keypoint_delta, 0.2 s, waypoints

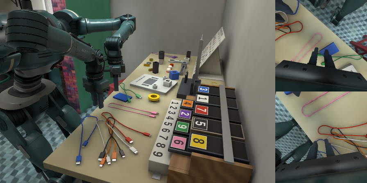R -164 435 745, 1 100 2, 80 0 -60, 24. L -98 416 874, 1 100 0, -11 0 99, 21. Base. Camera 503, 0 45 89, 100 -1 0

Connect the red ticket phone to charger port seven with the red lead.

R486491456524499517507499500 L497501478513501499506501499 B500500500
